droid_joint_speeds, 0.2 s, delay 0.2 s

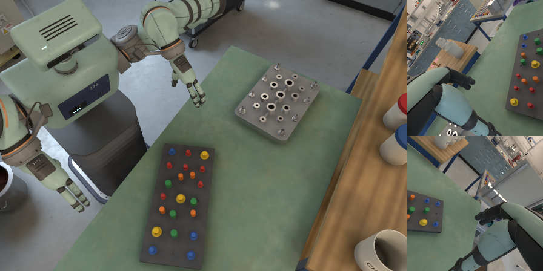R joints 156 82 -92 106 -112 107 -158, 508 -199 333, 0 0 -100, 100 0 0, 81, tips 13 -10 103, 18 89 104, 3 90 105. L joints 130 80 -60 121 138 -122 114, 467 174 282, 0 0 -100, -100 0 0, 81, tips 13 10 103, 18 -89 104, 3 -90 105. Torso joints 102. Base. Camera 852 -159 908, -35 37 -86, 72 70 1

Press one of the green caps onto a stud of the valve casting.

[0.00, -0.01, 0.00, 0.00, 0.00, 0.00, 0.01, 0.00, 0.000, 0.000, 0.000, 0.000, 0.000, 0.000, 0.000, 0.000, 0.000, -0.01, 0.01, 0.01, 0.00, 0.00, 0.01, -0.01, 0.00, 0.000, 0.000, 0.000, 0.000, 0.000, 0.000, 0.000, 0.000, 0.000, 0.000, 0.010, 0.010, -0.04]
